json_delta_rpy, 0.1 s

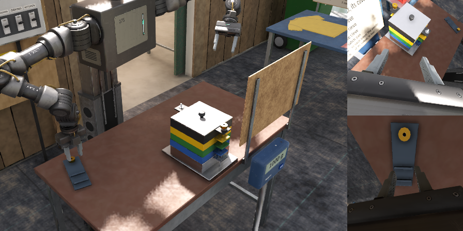R 188 -460 94, 0 0 -100, 22 98 0, 41. L 487 209 400, 20 -67 -71, -96 -28 0, 71. Base. Camera 1167 -1180 1049, -47 69 -55, 82 57 1

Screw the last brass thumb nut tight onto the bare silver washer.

{"right": {"position": {"x": -14.3, "y": 6.4, "z": -7.9}}}
